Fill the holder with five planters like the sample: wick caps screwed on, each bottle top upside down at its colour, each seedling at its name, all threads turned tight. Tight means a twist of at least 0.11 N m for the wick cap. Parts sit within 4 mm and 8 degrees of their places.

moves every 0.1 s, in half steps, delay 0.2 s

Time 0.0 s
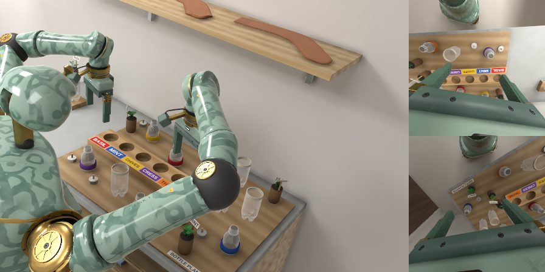C531 R511652465500600499440500580110e519609395 L436662535499600500440499580110e369624552

hold
R500506500 L500504500
R501520501e504518502 L500518500e503516503
R501536501e508534503 L501536501e503534506
R503550500499500501500e514548503 L503552503499500501500e503542506
R501556501e518552502 L501556501e500538503
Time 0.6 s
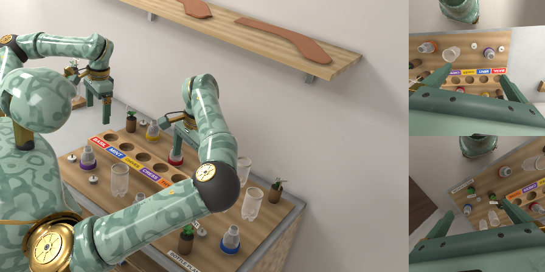C531 R511655465500600499440500580110e520611395 L436665535499600500440499580110e369625552

R500550500e517548503 L499548499e499532501
R497540497e514542500 L497540497e497526500
R497532497e511538500 L499534499e497522497
R497532497e513540502 L499534499e496520496
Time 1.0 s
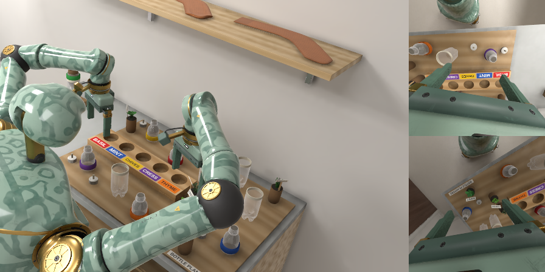C531 R512667466499600499440500580110e523621396 L437677535499600500440499580110e369634553

R497526497e510536502 L497526497501500499500e495518494
R496508498501500499500e504518499 Le493508493
hold
L496498498
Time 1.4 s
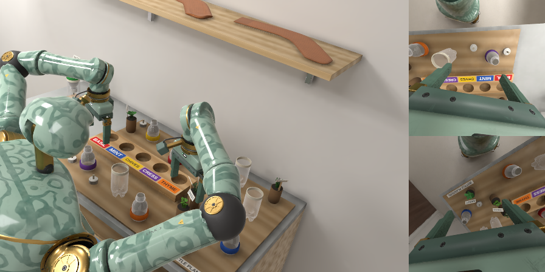C531 R511673466499600499440500580110e526629396 L436683535500600500440500580110e368638552

hold
hold
hold
B502502503
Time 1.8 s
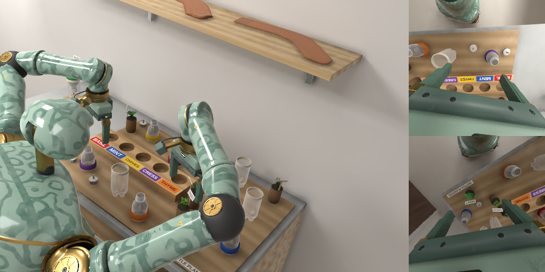C531 R511673465500600499440500580110e526630396 L436683535500600500440500580110e367638551

B505505508
B510510514
B514514519
B517518524
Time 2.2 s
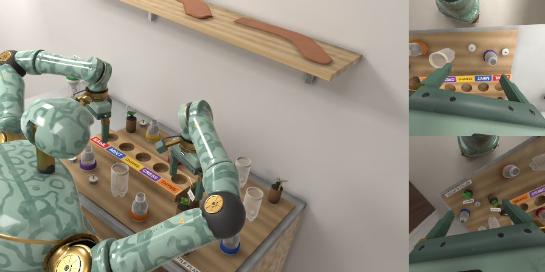C531 R510672469500600500439500579110e526630398 L434682537500600501439499579110e366638552

B519521528
L499498499 B521523532
B522525534
R500500500 B523525535
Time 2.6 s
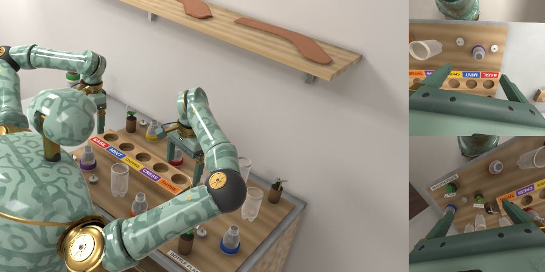C531 R507673488500600499433500574110e528630417 L427683550500600500433499574110e358638559

B524525535
B523524534
B521523531
B519521528
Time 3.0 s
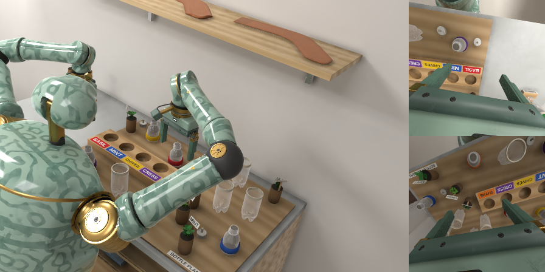C531 R501673513500600499426500567110e529630444 L414683566500600500426500567110e345638568

B516517524
B512513519
B509510513
B505506507
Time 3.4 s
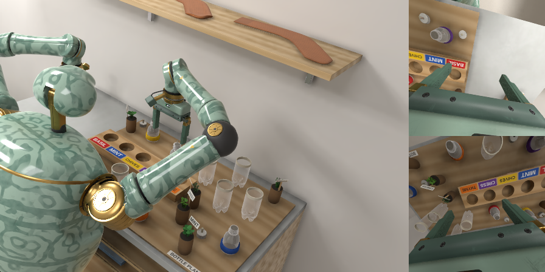C531 R494673532500600499420501561110e528630467 L404683578500600500421500561110e334638575

hold
hold
hold
hold
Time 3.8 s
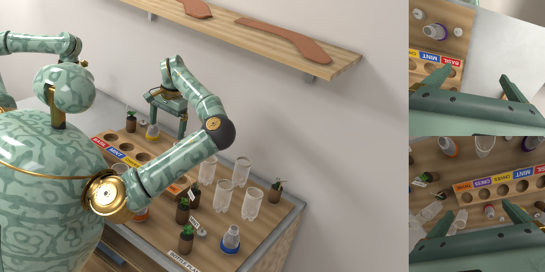C531 R492673536500600499419500559110e527630474 L401683581500600500419500559110e330638577

hold
R517504492500510500500 L530504497505486479500e494528511
R536510483500524500492 L565506496513474455494e489554521
R562516472500542500500 L603490510516468433500e489562524
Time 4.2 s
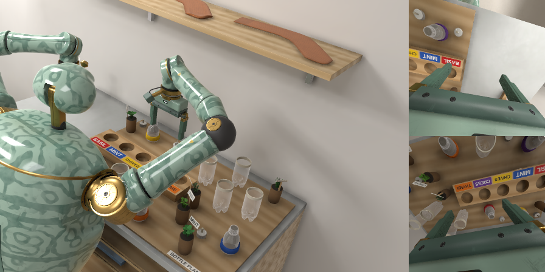C531 R493673536500600499420500560110e527630473 L402683581501600501419500559110e330638577

R585522465500556500489 L628462525518468414496
R602528457500566500500 L633428528520478407500
R610532454500572500494 L625402522520490407497
R610530454501572499500 L607382509520502410500
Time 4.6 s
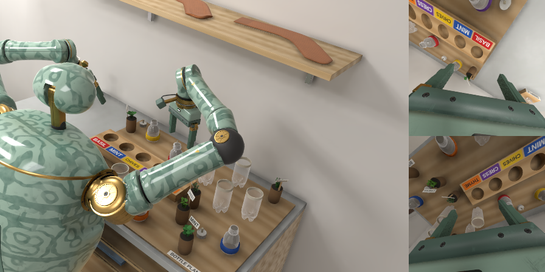C531 R508677530499600499444500583094e532634465 L424679584548586518417537542100e329649581

R610530454500574497493 L589368496521512412497
R613530451499576499500 L569358474524524414500
R612532453500574500493 L550358454524532420496e497514503
R613532454500574500500 L529362432526540426500
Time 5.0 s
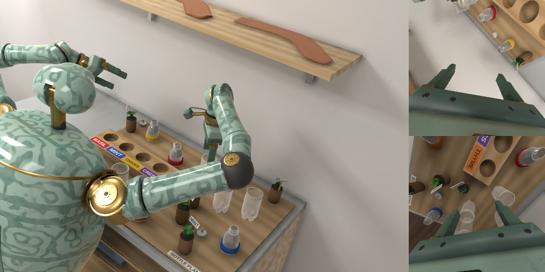C531 R531684520500600500495500600081e538641451 L446654585589538525455572552094e329653582

R613532454499574499494 L509370410532548429497
R605530457500568497500 L487396392547554439500
R593526462500560497500 L473426380562556450497
R567516472500544497500 L464466386566554463500e493470487
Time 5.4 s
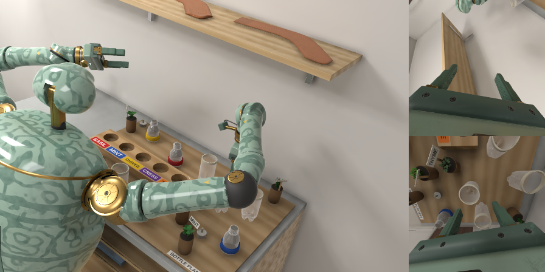C531 R555691510499600500548501588068e541648441 L452627570599486497512567573087e330656584

R543508482500528497500 L460504395566550477500e492468486
R526504490500516500500 L455538402568550488497
R513502496500508500497 L451580409575554501500
L446614427582554514497
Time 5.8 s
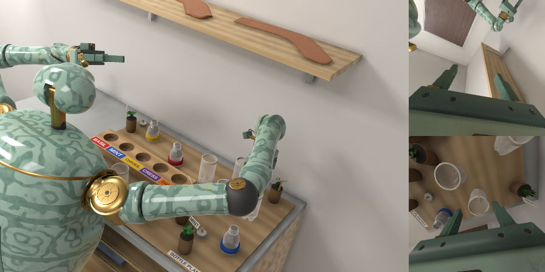C531 R569694505499600500572500570068e542651438 L443624544582480447557516581081e329652582

L443638463580546527500
L446644501578536537497e510488502
L448644538575526545500e513490505
L451632568571514549500e511488503
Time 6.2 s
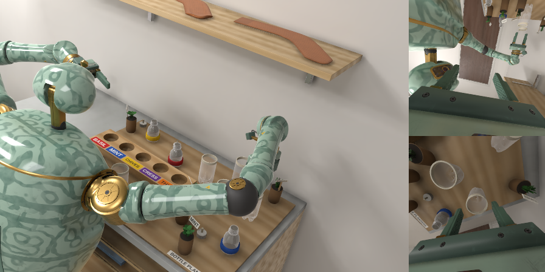C531 R569695505500600500572500569065e542652439 L433647535561522424579490561075e329649581

L450614590566502553500e514486503
L448598609565492554495e517486503
L451578623560480556500e518486505
L449558636559470557497e520480503
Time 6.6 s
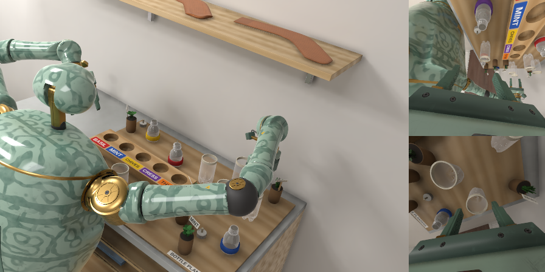C531 R569695505500600500572500569065e542652439 L421675553535578448586494550070e332647582

L450534640556458554500e521476502
L456514632551452546500e524476502
L471498607539458532500e525474501
L485490572525470521500e524480502
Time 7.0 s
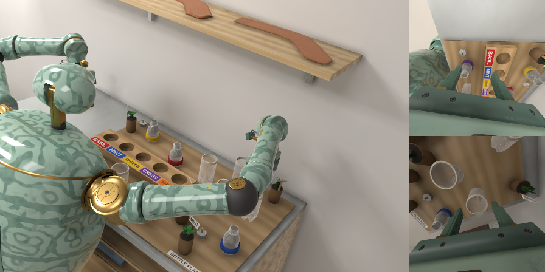C531 R569695505500600500572500569065e542652439 L412684578512598484573502568067e334644582

L495492535514484512500
hold
hold
hold
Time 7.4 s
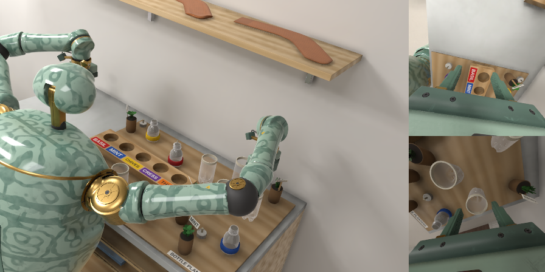C531 R569695505500600500572500569065e542652439 L409683591500600500559500581067e339641583

hold
R500524497
R502550496
R502558496
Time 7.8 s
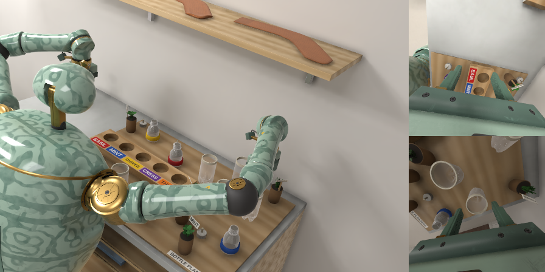C531 R569695505500600500572500569065e542652439 L409683591500600501559499581067e339641583

R500550497
R499530499
hold
hold
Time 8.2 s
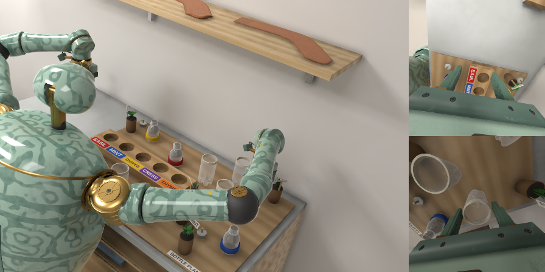C531 R569707504500600500572500569065e543657437 L409683591500600501559499581067e339641583

R499498499499500499497
R500498500499500499496
R500498500500500500497
hold
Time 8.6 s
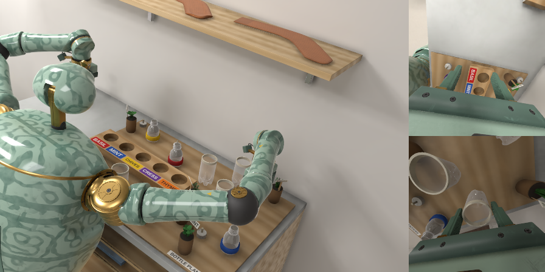C531 R569707504500600499572500569061e543657437 L409683591500600501559499581067e339641583

R499498499500500500497
hold
R499500499500500500497
hold
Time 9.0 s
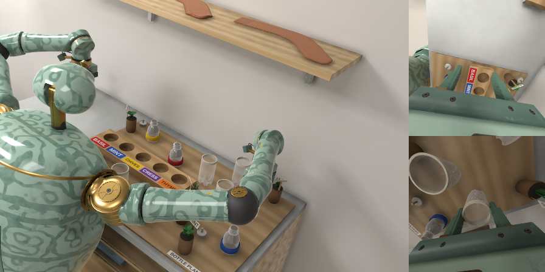C531 R569707504500600499572500569056e543657437 L409683591500600501559499581067e339641583

hold
hold
R500478500500500500497
R500450500
R500414500
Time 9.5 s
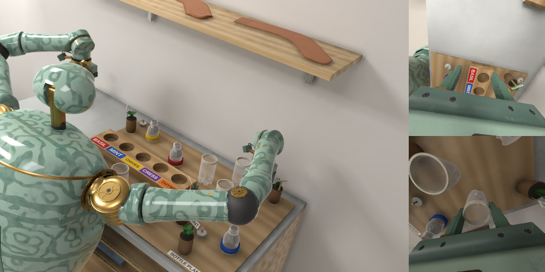C531 R569707504500600499572500569054e543657437 L409683591500600501559499581067e339641583

R497390500
R489380505
R473386512
R438428528
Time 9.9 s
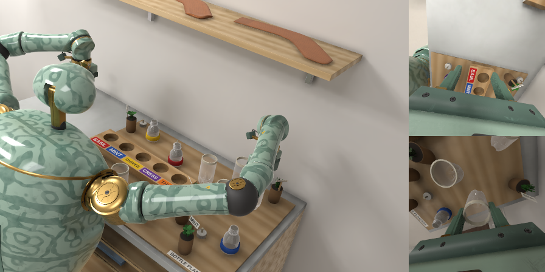C531 R569691504500600500572500569053e541650439 L409683591500600501559499581067e339641583

R404474546
R385502556500500500500
R382510558
R382512556
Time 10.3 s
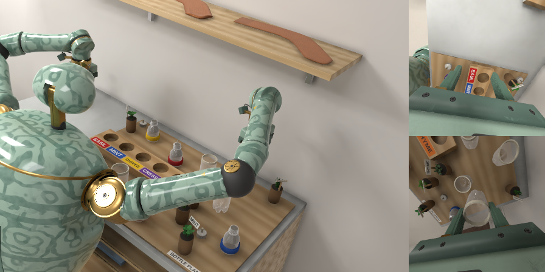C531 R557675510500600499572500569053e538641444 L409683591500600501559499581067e339641583

R381512557
R379514558
R381516557
R395532549
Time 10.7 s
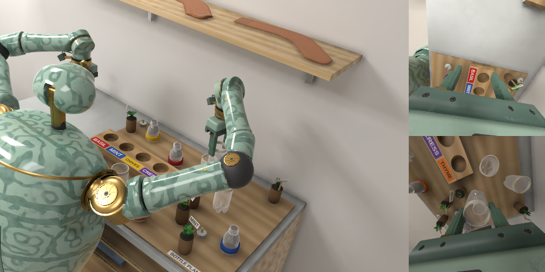C531 R533677522501600499572500569053e538641453 L409683591500600501559499581067e339641583

R412550541
R448558524
R478552509
R497532500
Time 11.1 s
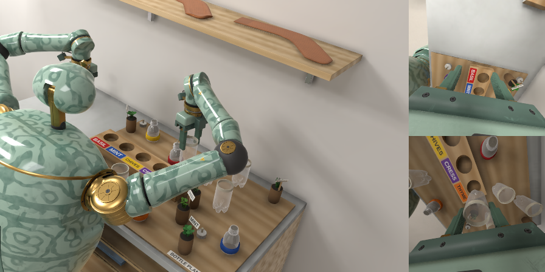C531 R511683533501600499572500569053e536643467 L409683591500600501559499581067e339641583

L499498499
hold
hold
R499518499
